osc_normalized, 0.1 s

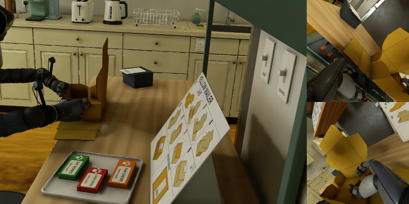R 473 -106 932, -2 98 -22, 99 4 11, 35, tips 26 23 123, 24 77 125, 9 69 123, -10 41 65, -22 39 58. L 380 167 852, 36 -92 -18, -87 -39 30, 66, tips 15 -6 124, 21 -87 125, 4 -87 125, -12 -88 122, -28 -90 109. Base. Camera 752 -1355 1425, 1 94 -35, 100 1 5

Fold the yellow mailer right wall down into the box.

[0.000, 0.000, 0.000, 0.000, 0.000, 0.000, 0.06, 0.000, 0.000, 0.000, 0.000, 0.000, 0.000, 0.000, 0.000, 0.000, 0.000, 0.000, 0.000, 0.000, 0.000, 0.000, 0.000, -0.007, 0.058, -0.005, -0.032, -0.001, -0.38, 0.000, 0.000, 0.000, 0.000, 0.000, 0.000, 0.000, 0.000, 0.000, 0.000, 0.000, 0.000, 0.000, 0.000, 0.000, 0.000, 0.000, 0.000]
